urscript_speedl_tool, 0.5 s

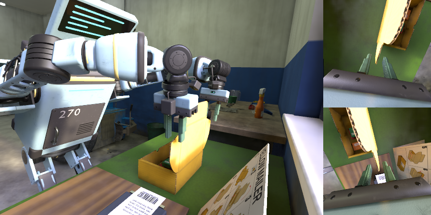R 45 162 471, 6 99 15, 82 3 -57, 32. L 215 163 723, -12 99 -11, -84 -4 54, 32. Base. Camera 375, 1 18 98, 100 -5 0

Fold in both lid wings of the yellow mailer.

speedl(in_tool([-0.007, -0.002, 0.048, 0.01, 0.01, 0.02]), a=5) # right
rq_move(255) # right
speedl(in_tool([-0.007, 0.000, 0.048, 0.00, 0.00, -0.02]), a=5) # left
rq_move(255) # left
set_base([0.000, 0.000, 0.000])
